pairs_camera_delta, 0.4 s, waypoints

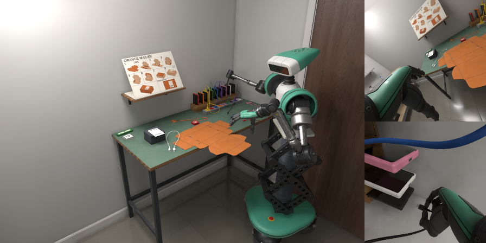R 511 -426 2548, 76 11 64, -59 -31 75, 1, tips 18 36 106, 19 59 107, 6 45 63, -10 43 56, -22 42 51. L 329 31 1418, -19 82 54, 83 43 -36, 96, tips 15 12 123, 21 -106 124, 4 -106 125, -13 -107 122, -28 -104 102. Base. Camera 1763, -4 -91 -42

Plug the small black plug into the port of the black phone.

R: position x=-6 y=+10 z=+12 rotation rx=+0.1 ry=-0.8 rz=+0.4 grip=-1 thumb thumb_x=+1 thumb_y=+5 thumb_z=-2 index index_x=+1 index_y=-6 index_z=-3 middle middle_x=+0 middle_y=+0 middle_z=+0 ring ring_x=+0 ring_y=-1 ring_z=+1 little little_x=+0 little_y=+0 little_z=+0 | L: position x=+0 y=+0 z=+0 | base forward=+0 left=+0 turn_left=+0.0
